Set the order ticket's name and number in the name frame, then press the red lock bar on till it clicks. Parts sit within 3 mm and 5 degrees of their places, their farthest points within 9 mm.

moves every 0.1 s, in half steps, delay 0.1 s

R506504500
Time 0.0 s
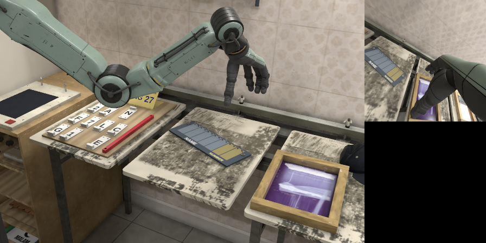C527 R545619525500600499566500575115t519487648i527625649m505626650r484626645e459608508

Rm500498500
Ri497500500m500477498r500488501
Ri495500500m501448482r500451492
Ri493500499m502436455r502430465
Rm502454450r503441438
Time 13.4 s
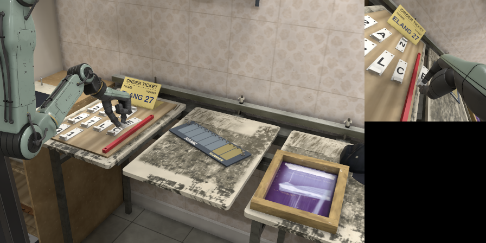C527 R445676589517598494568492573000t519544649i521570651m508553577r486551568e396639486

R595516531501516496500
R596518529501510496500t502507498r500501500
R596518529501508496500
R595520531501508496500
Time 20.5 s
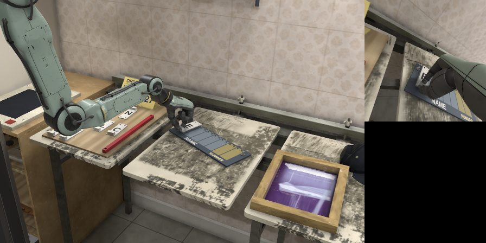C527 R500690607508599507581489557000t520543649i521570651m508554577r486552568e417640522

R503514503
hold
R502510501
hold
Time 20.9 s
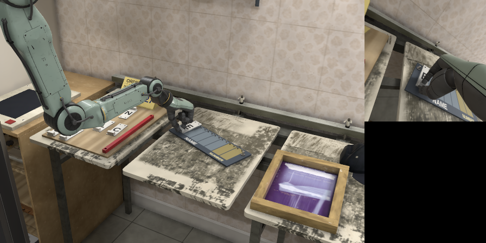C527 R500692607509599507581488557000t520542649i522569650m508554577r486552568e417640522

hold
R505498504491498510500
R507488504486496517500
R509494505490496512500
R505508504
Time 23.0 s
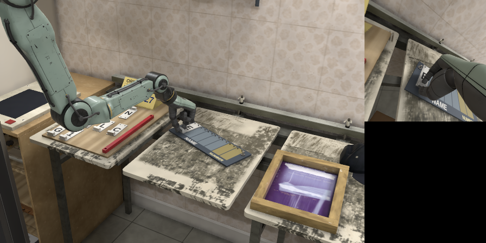C527 R501692607502600501581498559004t519539649i522571650m508554577r486552568e421639526

Ri499507501m500499509r500499506
R501496502r500499506
R498478501500498500500m500500506r500498505
R478466504500496500500i500499500
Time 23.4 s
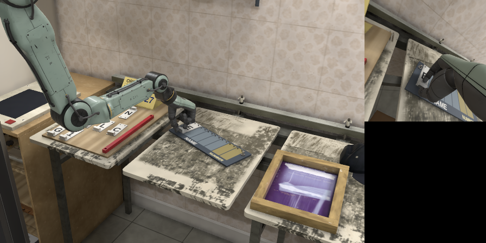C527 R500690607501600501581498559009t519537648i520579650m508552586r487549577e421639526

R446468506500492500500i500497500m500500502
R422476510500488500500i500496500r500500501
R409484510500488500500
R407488511500488500500m500500501
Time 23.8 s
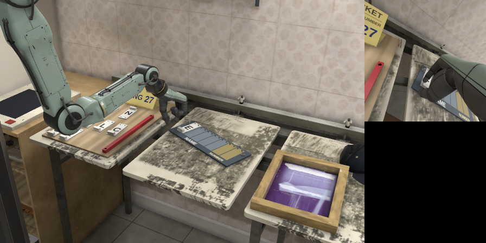C527 R486683608502600501576497565008t519537648i521576651m508552589r486548579e413641520

R405490511502486501500
R405492511501486502500
R403494510499486502500
R403498510500486500500
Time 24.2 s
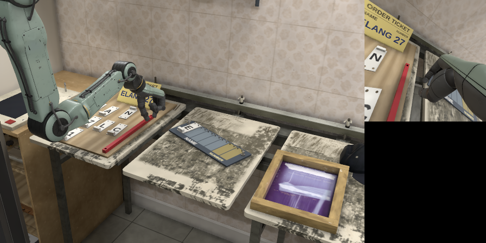C527 R465680610503600502570497572007t519537648i521575650m508552589r486548580e405642512

R405500511502486501500
R405500511501484502500
R403502510499484502500
R403504510501486502500
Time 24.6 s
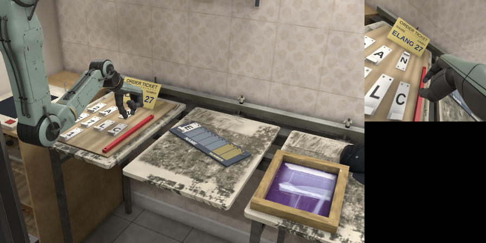C527 R442679612503600503561496579007t519537648i521575650m508552590r486548580e402642505

R403506510501486502500
R403508510501486502500
R403512510500486500500
R409514510500486500500
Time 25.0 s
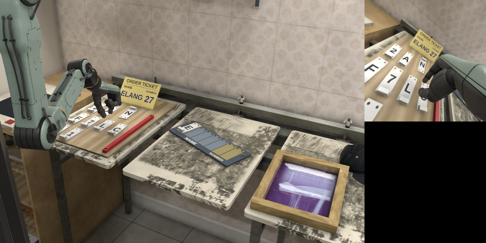C527 R423679614503600504554495584007t519537648i521575650m508552590r486548580e402641501

R417516510501488502500
R433520509501490502500
R455526505499492502500
R476522503
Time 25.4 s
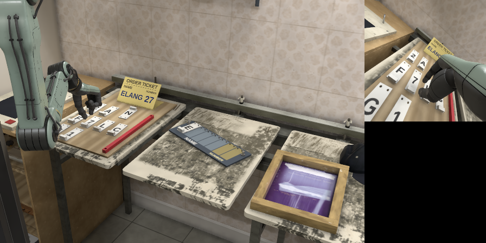C527 R404682615504600505547494588007t519537648i521575650m508552590r486548580e404641500

hold
R501504502
R504504501499498502500
hold
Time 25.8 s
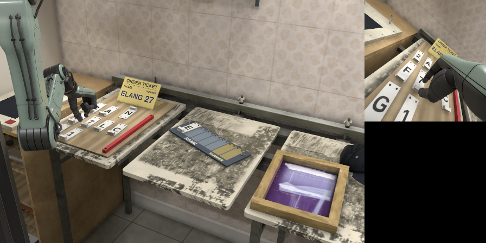C527 R400685615503600505545495589007t519537648i521575650m508552590r486548580e404641500

hold
R504514501
R504526501
R504532501
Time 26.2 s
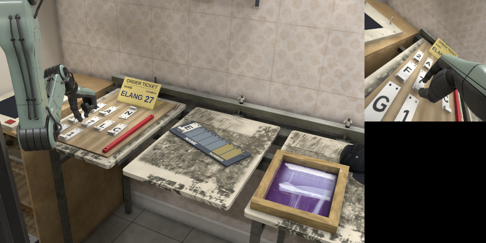C527 R400686615502600505544495589007t519537648i521575650m508552590r486548580e404641500

R504532501502500501500i500499500
R504526499i500497499
R502520499t500504499i501493498m500500498r500500498
Rt500501501i500499500m499500500r501500500
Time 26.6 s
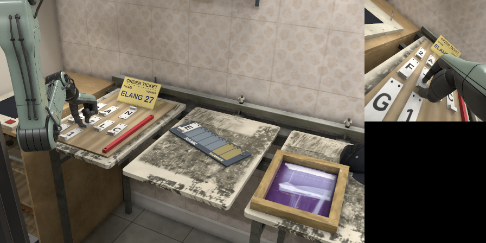C527 R401691615502600505545494589007t519537648i521574650m508552590r486548580e404641499

Rt500501500i500498500r500500499
Rt500502499i500497499m500500497r500500497
Rt501506499i501494499
Ri501495499m500500496r500500496
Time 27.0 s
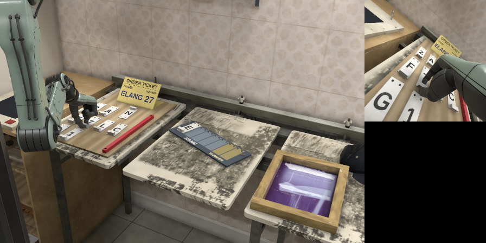C527 R401692615502600506545494589001t520540648i522569649m508552586r487548576e404641498

Rt500504499m500500496r500500497
Rt500505499i500495499m500500496r500500497
Rm500500496r500500497
R503500503i501495499m500500496r500501497
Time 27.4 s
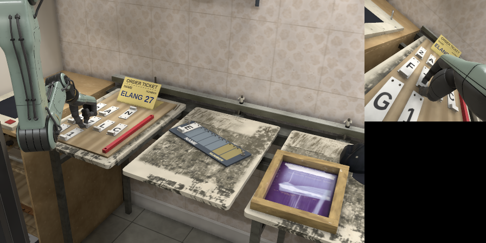C527 R401692615502600506545494589000t520541648i522568650m508552582r487549573e404641498

R504492501t501506498m500500496r500501497
R504480501
R504474501i501494498m500501498r500501498
R504474501
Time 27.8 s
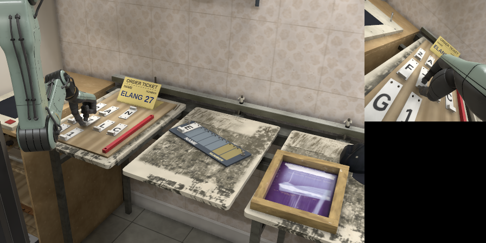C527 R401689615502600505545494589000t520541648i522568650m508552578r487550570e404641498

R504484501
hold
hold
hold
R521492494
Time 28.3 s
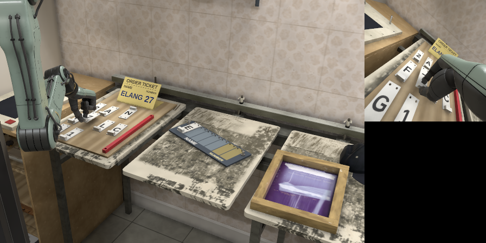C527 R401686615502600505545494589000t520541648i522568650m508553577r487550569e404641499

R544482486500502500500
R569482479500504500500
R588484473500506500500
R600488468500508500500
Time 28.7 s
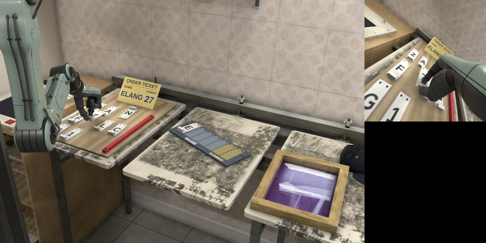C527 R409682612502600506546494589000t520541648i522568650m508553577r487550569e403641496

R604492467499508498500
R605492465499508498500
R603494465501510498500
R605496465501512498500
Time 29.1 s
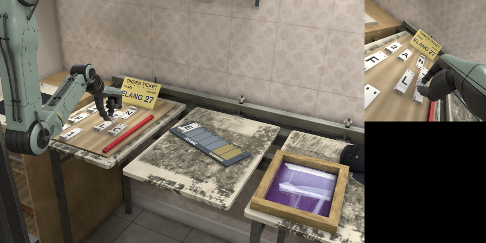C527 R434678604503600506552493585000t520541648i522568650m508553577r487550569e397641494

R605496465499512498500
R603498465499514498500
R603500465501518496500
R602504460501520496500
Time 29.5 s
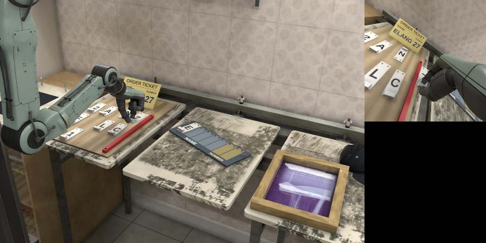C527 R457677596504600507560492579000t520541648i522568650m508553577r487550569e395641499

R601508458501520496500
R599510457501518496500
R599514457499516498500
R599516457499514498500
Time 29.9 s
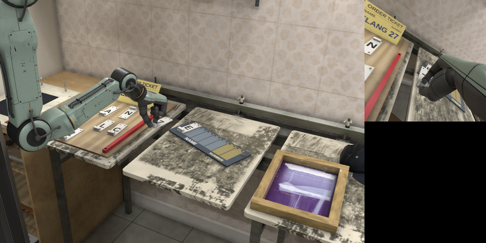C527 R476677588506599508570490571000t520541648i522568650m508553577r487550569e397641503

R599516455499512498500
R599516455501510496500
R599516457501508496500
R599518457499508498500
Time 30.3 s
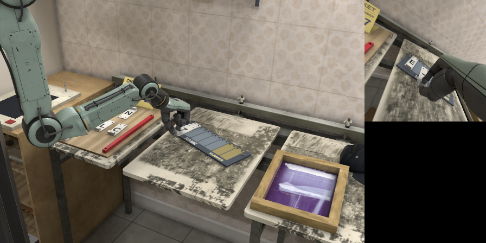C527 R501680576508599508576488564000t520541648i522568650m508553577r487550569e408642511

R599520457498508499500
R599520457499506498500
R599520457499506498500
R593522462t502506499r500501499
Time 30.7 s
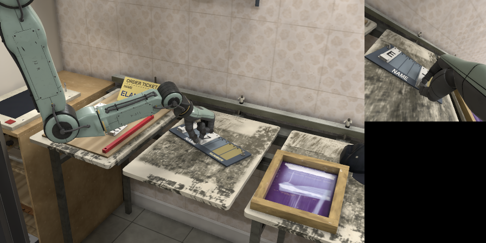C527 R520682567509599508579488560000t520541648i522568650m508553577r487550569e418641514

R583524467501504498500
R562526475
R540524485
R521516494
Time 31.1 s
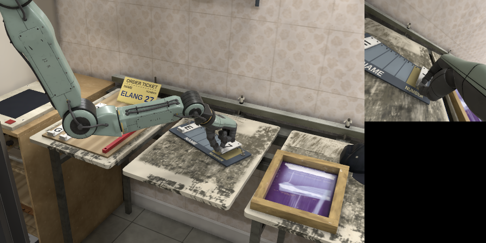C527 R537686560510599508580487558000t520541648i522568650m508553577r487551568e432637515

hold
R504506501
R504506501500502500500
hold
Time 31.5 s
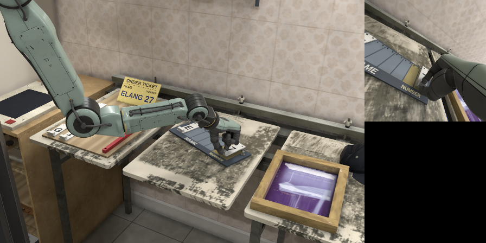C527 R540688559510599508581487558000t520541648i522568650m508553577r487551568e433637515

hold
R506512502498496501500
R508516502496494501500
R506516502496496501500
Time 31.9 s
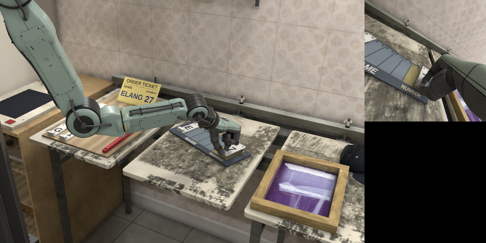C527 R540688559510599507580488559000t520541648i522568650m508553577r487551568e434637516

R504516501
R504514501
R506514502
R506516502
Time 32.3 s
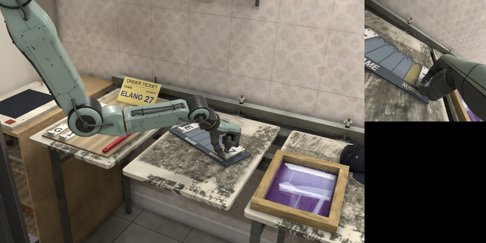C527 R540691559510599505579489560000t520541648i522568650m508553577r487551568e435636516

R504516501
hold
hold
Rt501504499i500496499
Rt500501500i500498500
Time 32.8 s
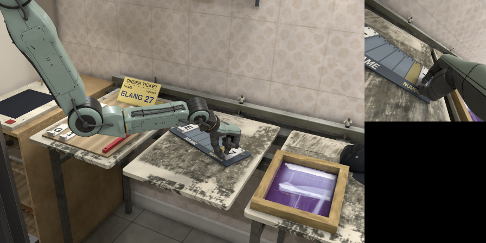C527 R540692559510599505579489560002t520540648i522569650m508553577r487551568e435636516

Rt500499500i501500500
Ri500501500
Rt500499500
Rt500499500i499501500
Rt500497500i499503500
hold
Ri500503499
Rt500501500i500503499
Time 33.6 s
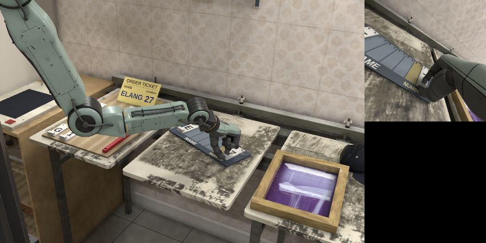C527 R540692559510599505579489560006t520537648i521571650m508553577r487551568e435636516

R504502501i500501500
R500486506500496500500
R493470515500492500500i500501501m500500502r500498504
R475470532498482499500t500499500m500500505r500499506
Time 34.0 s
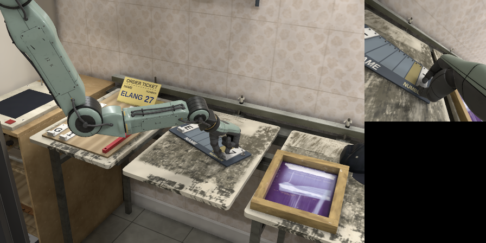C527 R539689560510599505578489562006t520538648i521573650m508553577r487551568e434637516

R458480548498470499500i500502500m500499505r500499506
R449488558498466501500i499501500m500497506r500499507
R448490561498464501500t500498500i499502500m500498505r500499506
R448492561498462499500t500495500i499505500m500499504r500499504
